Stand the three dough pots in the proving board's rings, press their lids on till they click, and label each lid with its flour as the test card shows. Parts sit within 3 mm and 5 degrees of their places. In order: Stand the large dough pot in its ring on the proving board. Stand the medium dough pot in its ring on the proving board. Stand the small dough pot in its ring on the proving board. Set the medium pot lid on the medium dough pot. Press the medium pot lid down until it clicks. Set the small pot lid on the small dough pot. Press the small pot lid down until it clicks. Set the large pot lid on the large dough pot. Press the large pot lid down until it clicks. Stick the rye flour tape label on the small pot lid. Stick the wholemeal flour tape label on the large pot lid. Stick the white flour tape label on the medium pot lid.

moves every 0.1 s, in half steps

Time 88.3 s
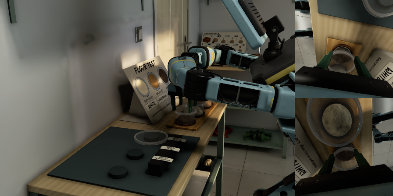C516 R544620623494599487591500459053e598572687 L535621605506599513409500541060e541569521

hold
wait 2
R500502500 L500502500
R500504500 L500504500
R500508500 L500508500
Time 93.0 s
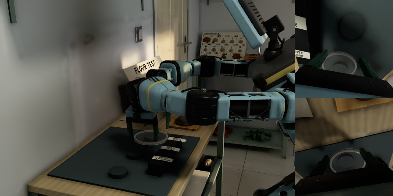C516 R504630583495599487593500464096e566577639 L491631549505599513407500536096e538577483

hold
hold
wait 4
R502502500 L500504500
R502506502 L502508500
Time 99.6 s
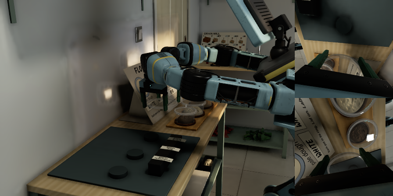C516 R521611618494599489586499449093e592568658 L504613590506599511413500550093e538568517

B497496487
B496496485
B495496484
B495495484
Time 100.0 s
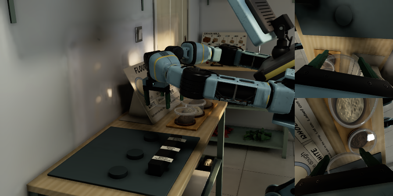C516 R525611625494599489584499445093e599568662 L508613598507599511415500553093e538568523

B495495484
B495495483
B495496483
B495496485
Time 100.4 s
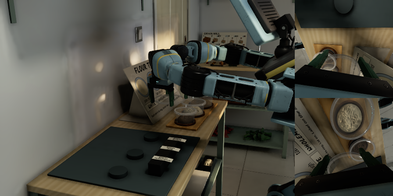C516 R532611633493599490581499441093e607568666 L512613607507599510418500558093e540568531

B496496487
B497497488
B497497490
B498498493
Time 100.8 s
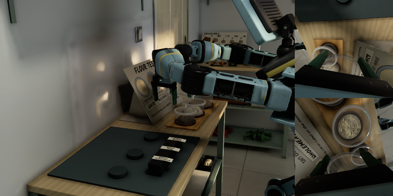C516 R536611639493599490579499438093e613568669 L516613613508599510420500561093e541568536

B499499496
hold
B499499498
B499499496
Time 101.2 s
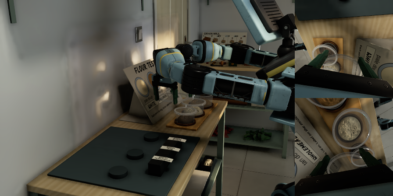C516 R538611640493599490578499438093e614568670 L517613614508599510421500561093e541568537

B498498493
B497497490
B496496488
B496496487
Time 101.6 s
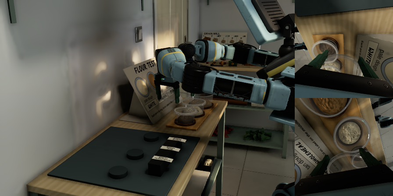C516 R541611644492599490577499436093e619568671 L520613619508599510423500563093e542568541

B496496485
B495496484
B495496483
B495495483
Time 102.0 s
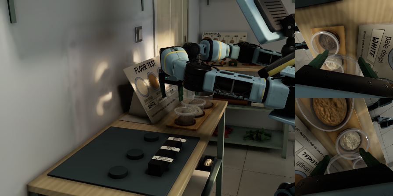C516 R548611650492599490573499432093e626568674 L526613626508599509426500567093e544568547

B495495483
B496496485
B496496486
B496497488
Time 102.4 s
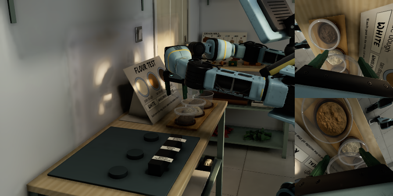C516 R555611656491599491570499429093e634568677 L532613633509599509429500570093e546568554

B497497490
B498498493
B499499495
hold
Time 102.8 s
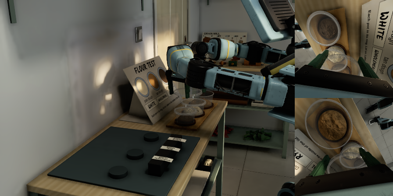C516 R559611659491599491568499427093e638568678 L535613637509599509431500572093e547568557

hold
hold
hold
R497498495497498503500 L516498512
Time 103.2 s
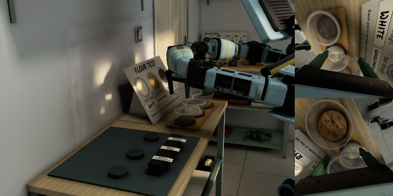C516 R559611659491599491568499427093e638568678 L535613637509599509431500572093e547568557

R500496500497496503500 L521496515503500497500
R506494510497492503500 L530496521503496497500
R512494521497488503500 L539496527502492498500
R517496534497484503500 L549496537502486498500
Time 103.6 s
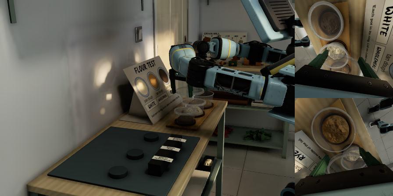C516 R562610664492599490573500432093e641568681 L539612640508599509426500567093e548568559

R521498544497480503500 L555496547503484497500
R525500555498478502500 L561500556505480497500
R526504561498476502500 L564504563505478497500
R526510561497476503500e531504527 L564510565503478497500
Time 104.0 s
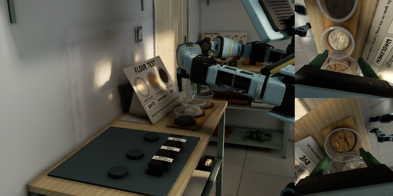C516 R568611678494599489583499445093e646570687 L550613651507599511416500554093e552567567

R523516556497476503500 L558516562503480497500
R516518547497480503500 L550518554504484499500
R513520534498484502500 L542520544504488499500
R507516522498488502500 L533516536505492497500
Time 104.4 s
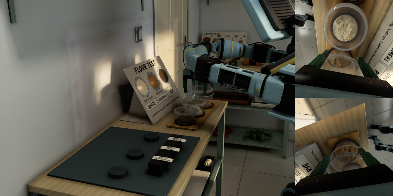C516 R573615689495599489590499456093e651571691 L558617660505599512410499543093e557568576

R504514511498492502500 L525514526503494497500
R498510500 L517510516
R495506493 L512506511
R494502490497498503500
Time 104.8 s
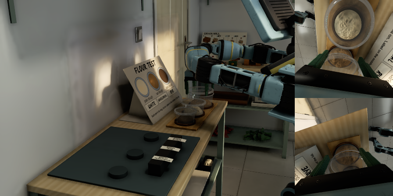C516 R573617691496599488591499458093e652573692 L559619662505599511409500541093e559569578

hold
L508498508
R494498489
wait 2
R496500489 L508500508
R496502489 L511502506
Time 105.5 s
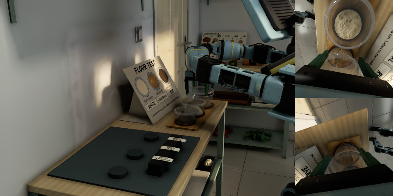C516 R574617691495599488591499458093e652573692 L560619662505599512409500541093e559569578

R499504487 L513504507
R501506488 L515506507
R499510487 L513510507
R496512489 L511512506
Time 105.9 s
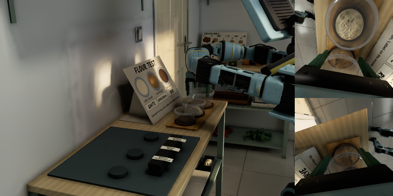C516 R575619691495599488591499458093e653574693 L561621662505599511409500541093e559570578

R496510489 L510510508
R496508489 L510508508
R494506489 L508506508
hold
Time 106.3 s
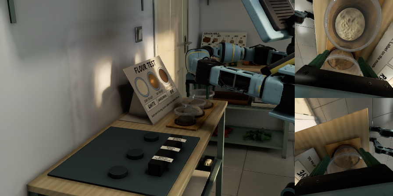C516 R575621691495599488591499458093e654575693 L561623662505599511409500541093e559571578

hold
R494500489
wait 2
R494500490498498502511 L507500506504502499511
R495500493 L505500503
R498498498 L502498498
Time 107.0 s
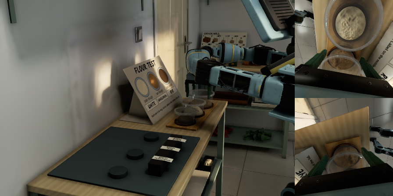C516 R574621690495599488591499459104e653575693 L561623662505599513409499541104e558571578

R504496509 L496496491
R504490509 L495490493500500498500
R503484507 L495484497
R500478502 L496480501
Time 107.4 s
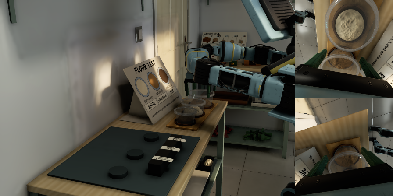C516 R575619692495599487591500459104e654575693 L560620661506599513409500541104e557570576

R498478500 L497480503
R495486493 L500486508
R496494491 L502494511
R496498491 L504500509
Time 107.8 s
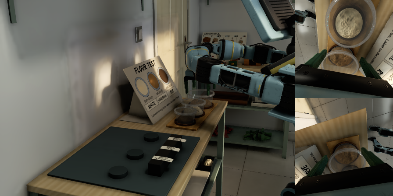C516 R574616691495599487591500459104e653573692 L561618663506599513409500541104e559569578

R497500495 L503502507
hold
hold
R500500500500500500462 L500500500500500500462
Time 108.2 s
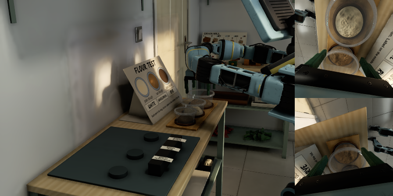C516 R574616690495599487591500459104e653573692 L561618663506599513409500541104e560569579

hold
hold
hold
hold
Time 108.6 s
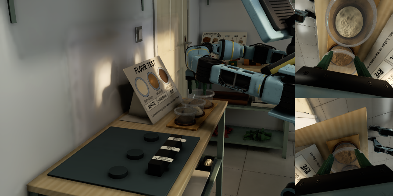C516 R574616690495599487591500459066e653573692 L561618663506599513409500541066e560569579

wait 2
R500502500 L500502500
R500504500 L500504500
R500508500 L500508500
R500512500 L500510500
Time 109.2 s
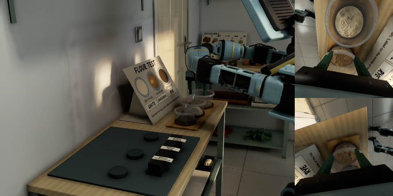C516 R574617690495599487591500459066e653574692 L561619663506599513409500541066e559569579

R500514500 L500512500
R500512500e506500501 L500512500
R500512500 L500514500
R500512500 L500514500
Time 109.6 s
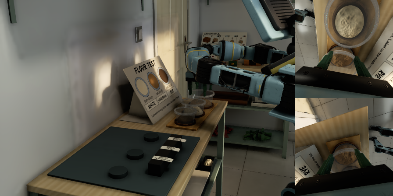C516 R574618690494599488591500459066e653574693 L561620663506599514409500541066e559570579

R500512500
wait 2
R500502500 L498504500
R500492500 L498494500
R500474500500500500500 L499472496
R498456498502502502500 L498450489500500502500
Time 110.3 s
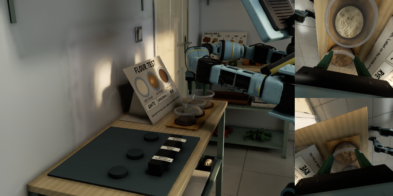C516 R574616690494599487591500459066e653573692 L561618663506599513409500541066e559569579

R497450497507504508500 L493434474500502502500
R495458497512506513500 L487430458498504502500
R493470496517510516500 L479430438495508503500
R490482492522512521500 L476434423495510503500
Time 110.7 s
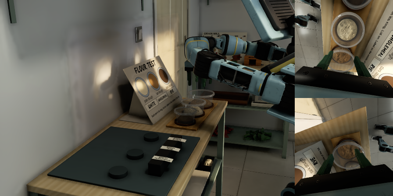C516 R573607689486599496589511455066e656568694 L558603654505599511410499544066e556561572

R490488492524512524500e532484515 L474434412495510503500
R490490492523512525500e528478512 L472436412495510503500
R490490492523514525500e523482509 L472436412493510503500
R490488492523514525500e519492508 L472434412493510503500
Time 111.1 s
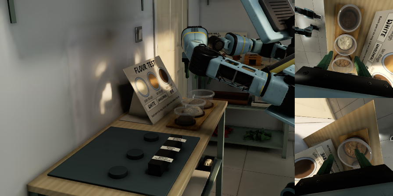C516 R571605688468594515580535451066e662565697 L553589636503600508414498551066e550555557

R492490492525514526500e511492505 L472436410493510503500
R492490492525514524500 L472438412493510503500
R492488492525514524500 L474436412493510503500
R492488492524512524500 L474438414493510503500e502466435
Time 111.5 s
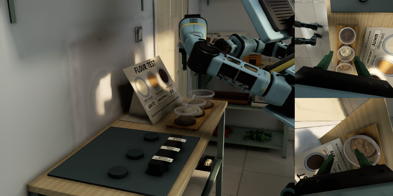C516 R569603686454581536566558452066e664563697 L547576617501600504418499557066e548549543

R493488492522512523500 L476442421496508501500e507460438
R493488492519510518500 L480450434496506501500e508470453
R495494495514506513500 L485466454496504501500e504486472
R496498499508504508500 L489480473498504502500e501494484
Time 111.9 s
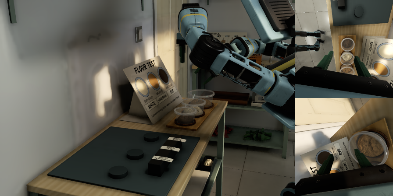C516 R567600684446568550553573457066e663562696 L543565602500600501421499561066e549543532

L496492489e501496494
L499498496498500500500
hold
hold
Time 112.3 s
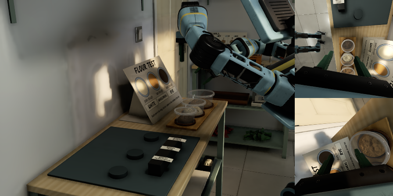C516 R567600684446567551552574457066e662562696 L542564601500600500421500562066e549543531

hold
B499502501
B498505504
B497509506
B496512509
